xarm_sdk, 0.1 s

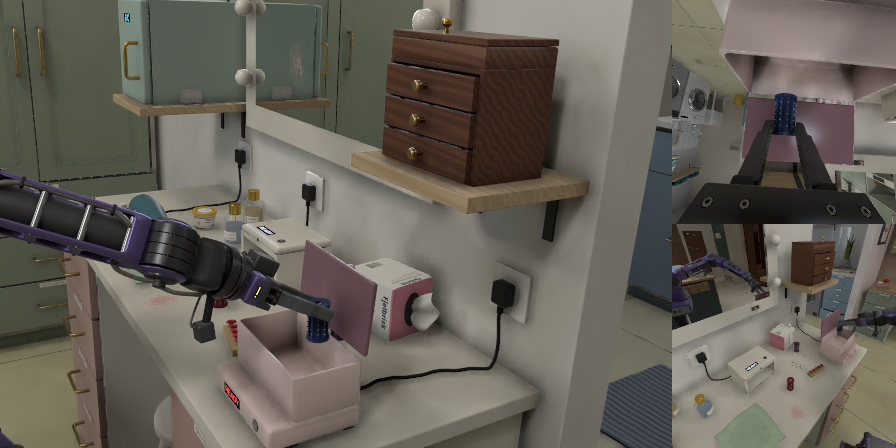R 642 385 173, 28 83 -49, -94 33 1, 32. Camera 1233 -294 594, -61 73 -31, 76 65 4
arm.set_servo_cartesian([641.6, 384.8, 172.5, 178.6, 60.8, -110.3])
arm.set_gripper_position(345)

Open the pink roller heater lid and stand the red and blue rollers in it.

arm.set_servo_cartesian([641.6, 384.3, 168.7, 178.7, 60.8, -110.2])
arm.set_gripper_position(0)
